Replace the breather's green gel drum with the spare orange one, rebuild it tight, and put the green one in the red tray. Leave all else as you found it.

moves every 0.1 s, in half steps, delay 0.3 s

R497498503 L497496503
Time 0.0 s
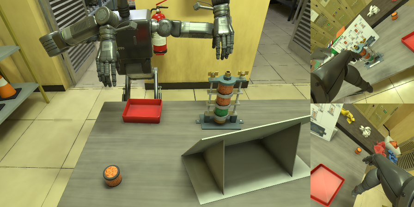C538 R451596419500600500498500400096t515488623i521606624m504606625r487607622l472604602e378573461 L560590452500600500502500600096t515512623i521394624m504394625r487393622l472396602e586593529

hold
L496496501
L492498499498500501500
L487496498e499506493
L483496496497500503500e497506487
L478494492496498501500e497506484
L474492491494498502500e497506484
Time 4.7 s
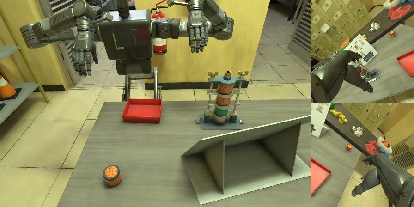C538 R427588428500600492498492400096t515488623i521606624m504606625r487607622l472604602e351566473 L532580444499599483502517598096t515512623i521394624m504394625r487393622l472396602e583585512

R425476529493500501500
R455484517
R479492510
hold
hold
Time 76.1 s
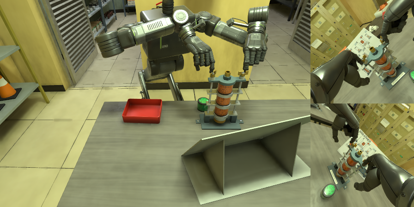C538 R542598427513597478551475418041t515508624i515586625m506543574r490540566l478539560e447571441 L582597421492596474533527591032t515487624i515423626m506457574r490460566l478461559e627606505

hold
hold
Rt500495500i500505500 L508506491503492500500
L512508505506490500500
R499498496 L514506514506490500500i494464493
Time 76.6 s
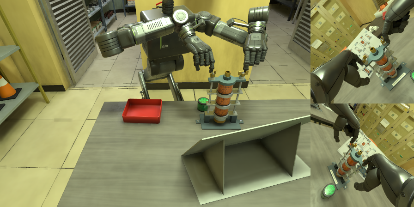C538 R542598428513597478551475418041t515508624i515586625m506543574r490540566l478539560e446571441 L582597420492596474533527590031t515487624i516426626m506457574r490460566l478461559e626606505

R499492498502498499500 L514500514i494469493
R500476500 L512482508
R500464503 L510460502i494480495
R501466517 L506436500498494501500i494485496
R502482533504498499500 L498426504498492501500i497488497
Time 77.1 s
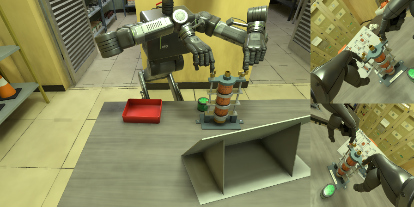C538 R542597427514597479551475418048t515503624i515590625m506543574r490540566l478539560e446571441 L583598424492597476530525592039t515487624i515410625m506457574r490460566l478461559e628607507

R504514554509498498500 L498438528503482500500i502512502
R508544569513498497500 L501456551504470499500i504523504
R512576563517498496500 L506474566504462499500i504522503
R512592539522498495500 L506484566504460499500
R511602509525498495500 L505488564506460500500i501505500e516470516
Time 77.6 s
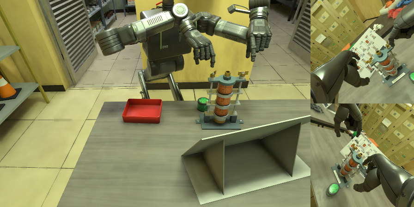C538 R543595434515597483552478418048t515503624i515590625m506543574r490540566l478539560e447568441 L585585427494597477522524595042t515487624i511402623m506457574r490460566l478461559e628599504

R508602488526498494500 L503488563507460499500e521454522
R508602478525498492500 L505486564507460499500e522436529
R508598475523496493500 L503486563507462499500e520434530
R505584478519496494500 L502488556506468500500e516442528
R504564483515498496500 L502492543506476500500e512454524
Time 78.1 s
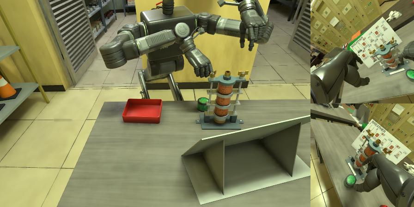C538 R546615440518598500553490416048t515503624i515590625m506543574r490540566l478539560e448581439 L587582441500598479492521597034t515487625i515420625m506457574r490460566l478461559e632592509

R501534492 L502494524503486500500
hold
hold
R498498501
hold
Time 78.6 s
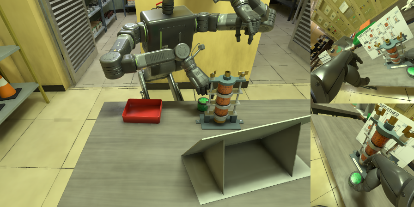C538 R548634436522597515554500416048t515503624i515590625m506543574r490540566l478539560e445593440 L588580453505599484468517593034t515486624i515420625m506457574r490460566l478461559e636579515

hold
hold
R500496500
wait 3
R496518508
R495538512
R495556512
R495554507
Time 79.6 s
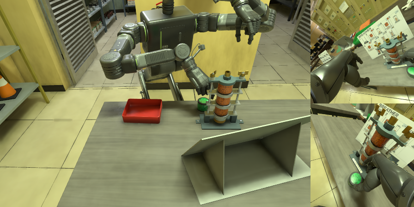C538 R548634436522597514554500416048t515503624i515590625m506543574r490540566l478539560e445594440 L588580453505599484468517593034t515486624i515420625m506457574r490460566l478461559e635579515

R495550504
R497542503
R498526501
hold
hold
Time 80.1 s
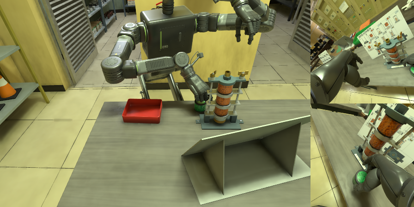C538 R548645438522597514554500416048t515503624i515590625m506543574r490540566l478539560e444600441 L588580453505599484469517593034t515486624i515420625m506457574r490460566l478461559e635579515

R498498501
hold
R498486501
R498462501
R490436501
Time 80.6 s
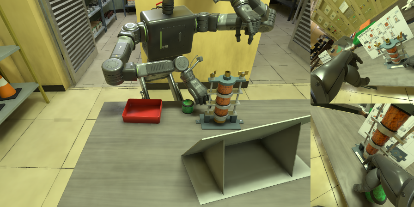C538 R548649438522597514554500416048t515503624i515590625m506543574r490540566l478539560e444602441 L588580453505599484469517593034t515486624i515420625m506457574r490460566l478461559e635579515

R476420499
R449430496
R423456492
R411482491
R421494493
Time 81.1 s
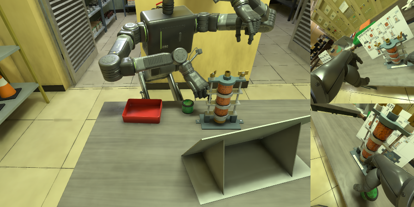C538 R545637437522597514554500416048t515503624i515590625m506543574r490540566l478539560e443597441 L588580453505599484469517593034t515486624i515420625m506457574r490460566l478461559e635579515

R448496497
R476498499
hold
hold
hold
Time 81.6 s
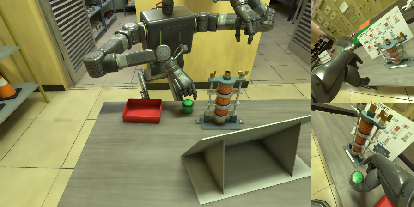C538 R528633435522597514554500416048t515503624i515590625m506543574r490540566l478539560e425593445 L587580453505599484469517593034t515486624i515420625m506457574r490460566l478461559e635579515

R498518501
R498540501
R498556501
R498556501
R498552501
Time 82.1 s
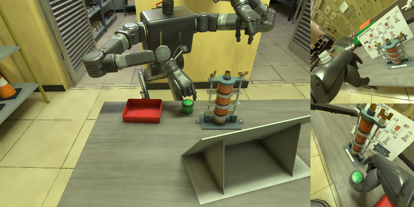C538 R528635435522597514554500416048t515503624i515590625m506543574r490540566l478539560e425594446 L588580453505599484468517593034t515486624i515420625m506457574r490460566l478461559e635579515

R498544501
R498526501
hold
hold
hold
